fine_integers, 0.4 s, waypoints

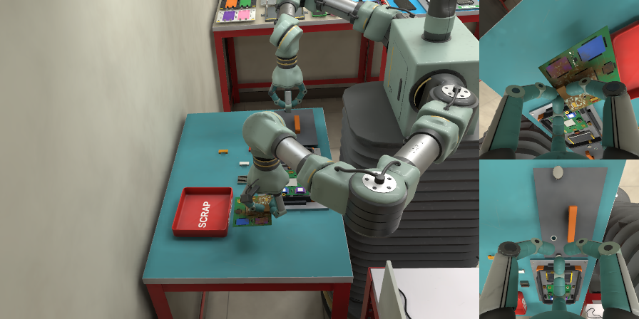R 390 -121 95, 0 0 -100, -87 49 0, 17, tips 0 -16 133, 14 9 133, -14 9 132. L 443 308 73, -1 0 -100, 100 1 -1, 11, tips 0 20 131, 6 -8 132, -7 -6 128. Base. Camera 403 1055 825, 10 -78 -62, -99 -6 -9
39004,-12126,9522,15826,-27109,0,1692,0,-1635,13287,1413,860,13273,-1411,852,13236,44286,30822,7263,-22110,-22299,107,1057,0,2020,13076,640,-805,13230,-729,-590,12819,0,0,0

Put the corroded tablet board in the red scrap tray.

38998,-12178,9519,15834,-27113,-19,1673,0,-1629,13289,1479,847,13258,-1458,897,13199,57389,25421,5523,-22606,-21898,25,0,0,1175,12672,-115,323,12231,-528,92,12519,6,9,1
